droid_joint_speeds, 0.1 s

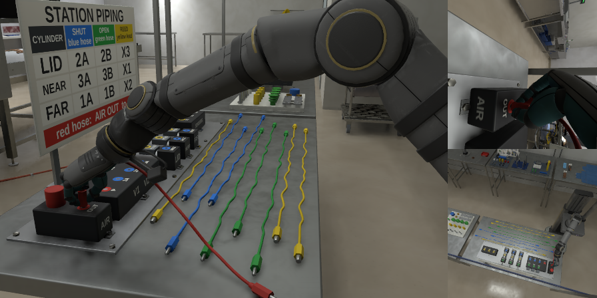R joints 26 40 5 76 36 25 -100, 645 -195 65, 31 -44 -84, 80 60 -2, 0, tips 11 33 103, 13 52 105, 5 38 53. Torso joints 503. Base. Camera 295 355 357, 18 -93 -31, -98 -20 0

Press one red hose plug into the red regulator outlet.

[0.00, 0.00, 0.00, 0.00, 0.00, 0.00, 0.00, 1.00, 0.000, 0.000, 0.000, 0.000, 0.000, 0.000, 0.000, 0.000, 0.000, 0.000, 0.000, 0.000, 0.00]
